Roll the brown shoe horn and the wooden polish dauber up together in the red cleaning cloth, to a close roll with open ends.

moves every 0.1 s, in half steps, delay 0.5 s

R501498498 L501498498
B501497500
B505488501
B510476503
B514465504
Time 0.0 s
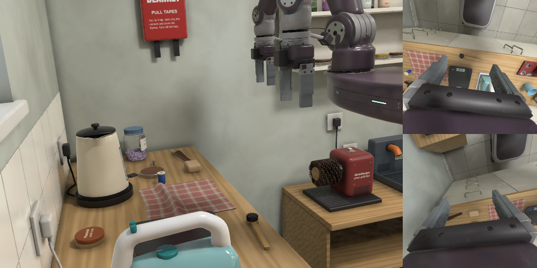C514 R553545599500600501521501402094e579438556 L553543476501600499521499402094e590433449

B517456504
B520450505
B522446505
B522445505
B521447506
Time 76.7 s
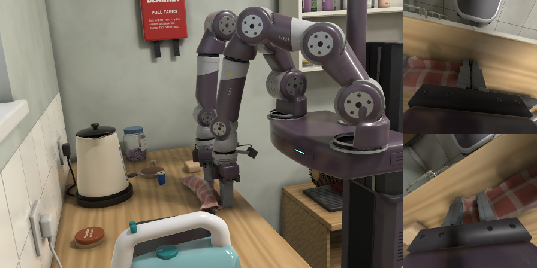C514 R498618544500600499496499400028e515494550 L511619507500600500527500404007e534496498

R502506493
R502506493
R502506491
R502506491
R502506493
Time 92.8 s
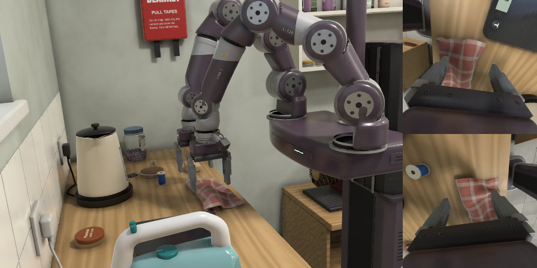C514 R487603546500600500596500527090e520484555 L500604508501600500404501473090e537489494

R515528468 L507530535
R512540474 L506540532
R509544485 L504546517
R506546492 L502546508
R501540498499500502483 L502538501500500502483
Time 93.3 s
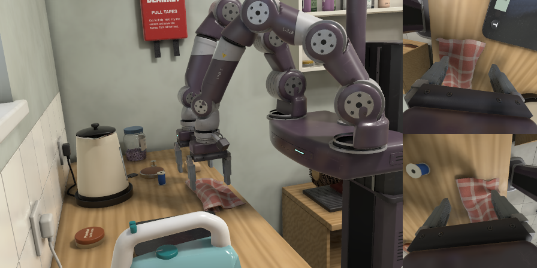C514 R488604545500600500596500527090e519485553 L500605510500600500404500473090e537490495

R498522499 L499522496
R493506498500500500481 L495508495500500500468
R493502496 L491502496
R493504496 L491500496
R495502497
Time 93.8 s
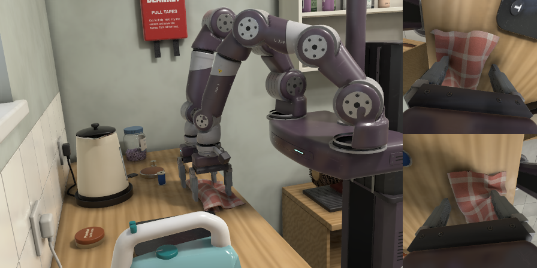C514 R489616541500600500596500527075e513494549 L501617514500600500404500473089e532499501

hold
hold
hold
hold
R502498500500500500497 L502498500500500502497
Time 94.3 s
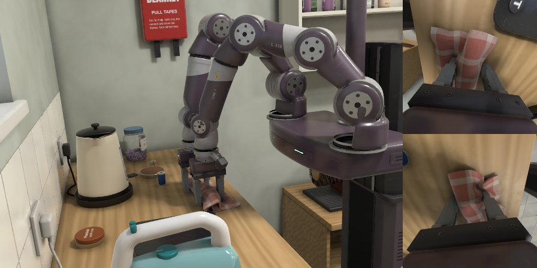C514 R487618540500600500596500527056e511496548 L498618514501600500404500473057e531500500

hold
R502498500500500502497 L502498500500500500497
hold
R502500500500500500497 L501500498500500500497
hold
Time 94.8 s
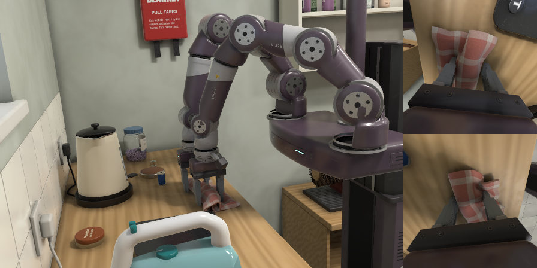C514 R487618540500600500596500527054e511496548 L499618514500600500404500473054e531500500

R502498500500500500497 L502498500500500500497
hold
R504498499500498500497 L502498500500500500497
hold
R502498500500500500497 L502498500500500500497
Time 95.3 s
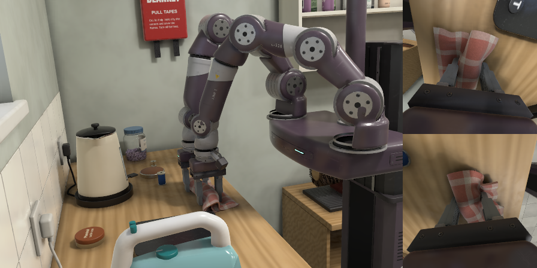C514 R487618541500600500596500527048e511496548 L499618513500600500404500473048e531500500

hold
R502498500500500500497 L502500500500500502497
hold
hold
hold
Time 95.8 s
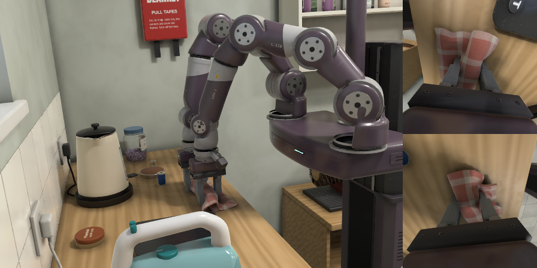C514 R487618541500600500596500528040e511496548 L498618514500600500404500473039e531500500

hold
hold
hold
hold
hold
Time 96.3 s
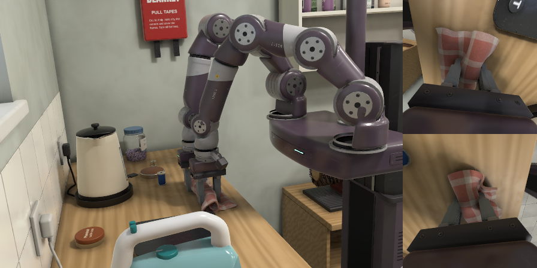C514 R487618541500600500596500528039e511496548 L498618514500600500404500473038e531500500

hold
hold
hold
hold
hold
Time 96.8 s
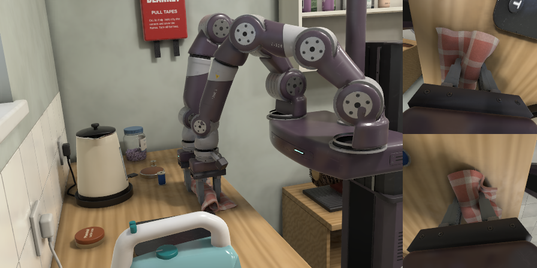C514 R487618541500600500596500528039e511496548 L498618514500600500404500473038e531500500

R501490498 L502490500
R500480498 L501480498
R493468498 L495468497
R485460498 L487460497
R472460495 L472460495
R460464489 L459464492
R452468487 L452468487
R452474487 L451472485
R471484491 L471484491500500500500
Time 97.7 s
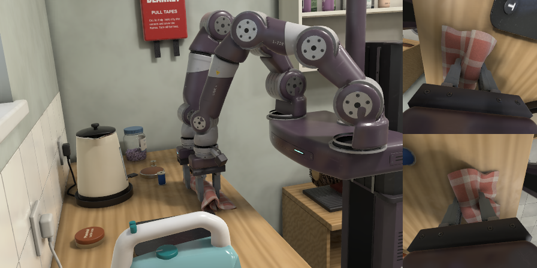C514 R486613540500600500596500528039e514492549 L497613513499600500404499473038e533496499

L493494498
hold
hold
hold
hold
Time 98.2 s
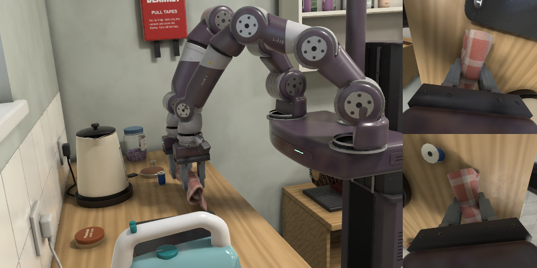C514 R474605538500600500596500528039e513491550 L486605511500600500404500473038e530496495

hold
R502498500
R502498500
hold
hold
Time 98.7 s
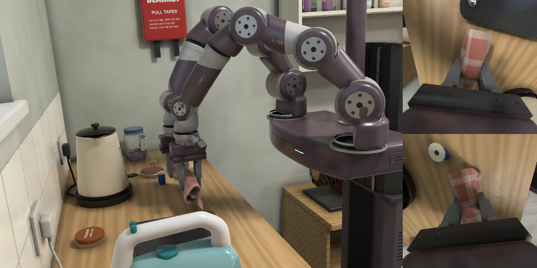C514 R474604538500600500596500528039e513491550 L485605511500600500404500473038e530496496

hold
hold
hold
hold
hold
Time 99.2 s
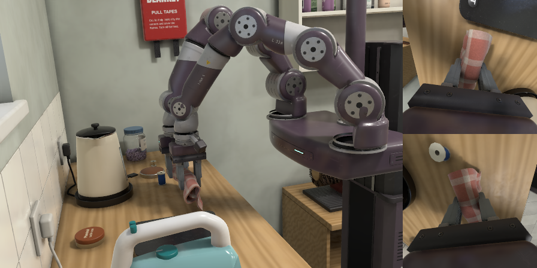C514 R474604538500600500596500528039e513491550 L485605511500600500404500473038e530496496

hold
hold
hold
hold
hold
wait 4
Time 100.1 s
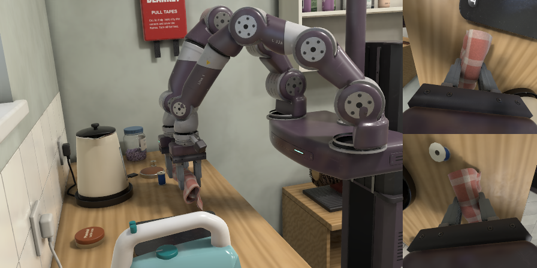C514 R474604538500600500596500528039e513491550 L485605511500600500404500473038e530496496

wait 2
R520508505 L519508503
R537518509 L537518509
R544522512 L542524512
R542522510 L540526511
R537526509 L537526509
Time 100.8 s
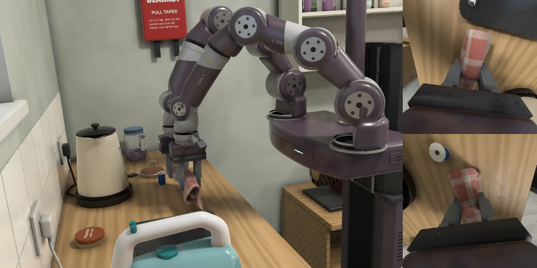C514 R474604538500600500596500528039e513491550 L485605511500600500404500473038e530496496

R533526508 L533526508
R531524507 L531526509
R531522507 L531524507
R526518506 L526518506
R522512505 L522512505
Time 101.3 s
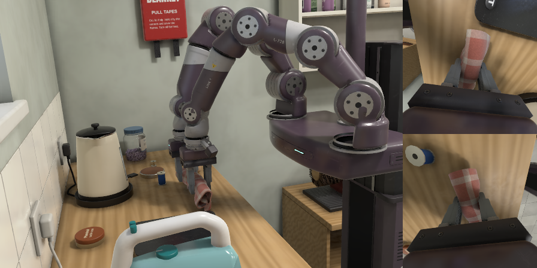C514 R483610540500600500596500528039e514492550 L494611513500600500404500473038e532497499

R513504503 L513504503
L506500500
hold
hold
hold
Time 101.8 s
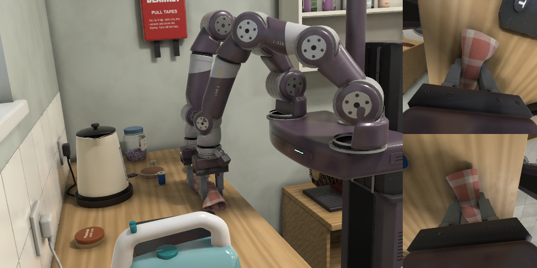C514 R490617542500600500596500528039e513494549 L502617516500600500404500473038e533499502

hold
hold
hold
hold
R504500499500500500533 L502500500500500500534
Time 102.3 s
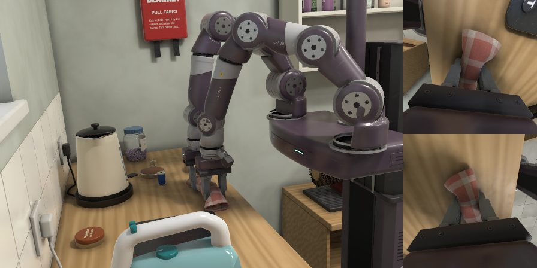C514 R491617543500600500596500528039e513494549 L503618516500600500404500473038e533499502

hold
hold
hold
R502494500 L503492497
R502470500 L504470499
R502444500 L504446499
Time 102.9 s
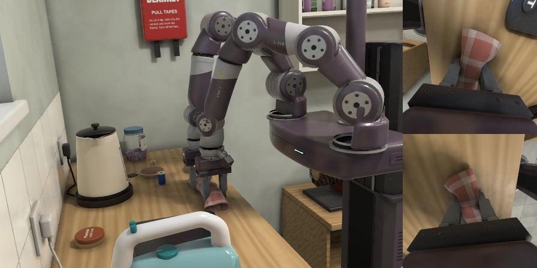C514 R491617543500600500596500528068e513494549 L503618516500600500404500473072e533499502

R503432503 L505432497
R504430509 L508430490
R504430524 L515432476
R504432542 L521434462
R505434554 L527436450
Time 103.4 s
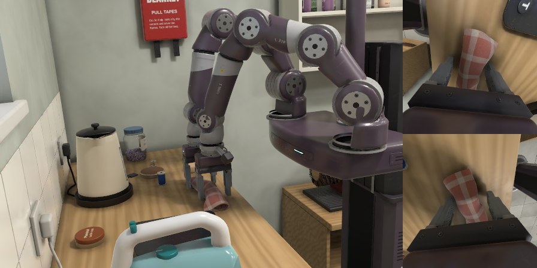C514 R491611543500600500596500528072e516489551 L503612516500600500404500473072e536495501

R506440556 L530442447
R505464536 L522464466
R503488514 L509488487
hold
hold
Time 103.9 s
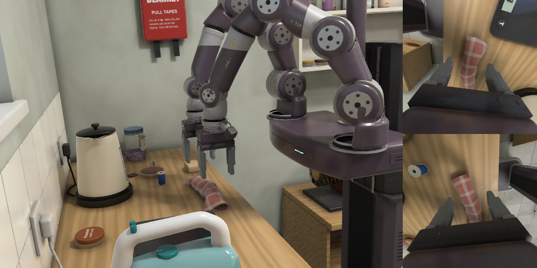C514 R492593551500600500596500528072e529477559 L507594508499600500404499473072e547481492

hold
hold
R504496499
L504498499
hold
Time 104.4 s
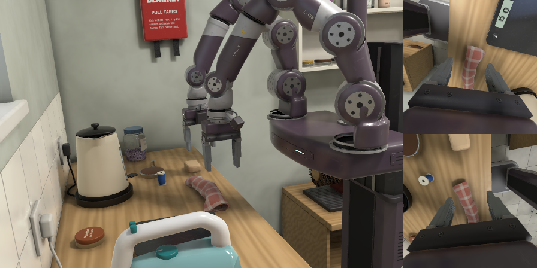C514 R492588556500600500596500528072e532475562 L509589504500600500404500473072e550478489

hold
hold
hold
hold
hold
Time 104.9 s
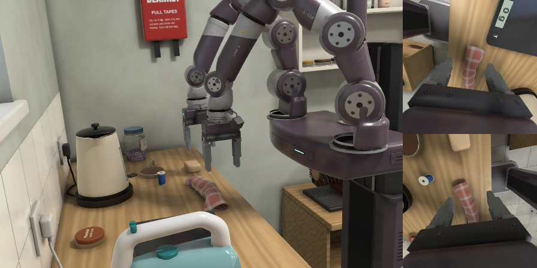C514 R493588556500600500596500528072e533474562 L509589504500600500404500473072e550478489

hold
hold
hold
hold
hold
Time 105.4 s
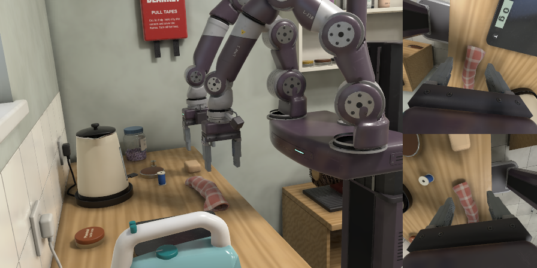C514 R493588556500600500596500528072e533474562 L509589504500600500404500473072e550478489

done
